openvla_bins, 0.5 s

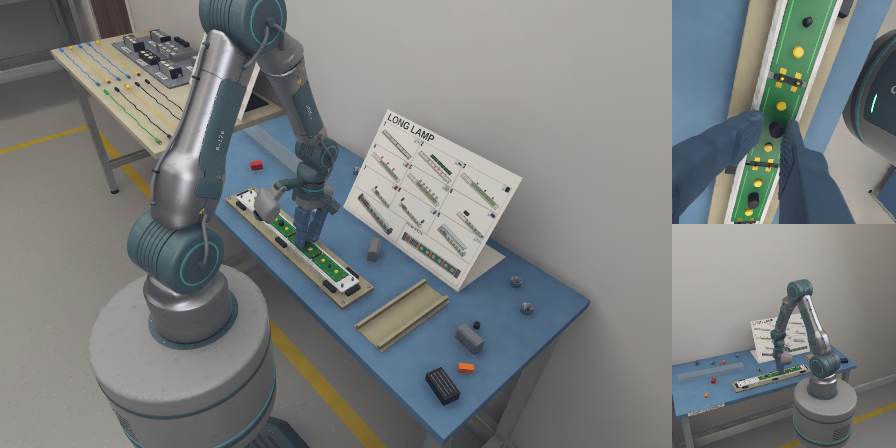R -87 42 1212, -18 84 51, -75 22 -62, 23. Base. Camera 853, 1 -77 -64

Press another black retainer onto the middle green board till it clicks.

133 120 127 128 128 128 64 128 128 128
